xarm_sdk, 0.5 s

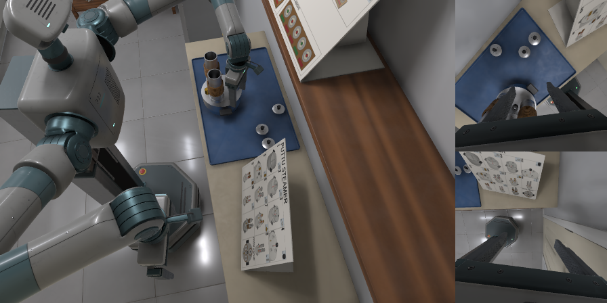R 370 -476 474, 0 0 -100, 0 -100 0, 128. L 546 156 227, -1 0 -100, -43 -90 0, 84. Base. Camera 531 -618 1209, -3 47 -88, 100 -1 -4
right.set_servo_cartesian([370.4, -475.9, 473.6, -179.9, 0.1, 0.0])
right.set_gripper_position(850)
left.set_servo_cartesian([546.0, 155.8, 227.1, 180.0, 0.7, -25.3])
left.set_gripper_position(560)
base.move(0.0, 0.0, 0.0)

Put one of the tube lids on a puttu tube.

right.set_servo_cartesian([370.3, -476.0, 473.6, -179.9, 0.1, 0.0])
left.set_servo_cartesian([633.0, 83.7, 140.2, 180.1, 0.0, -25.3])
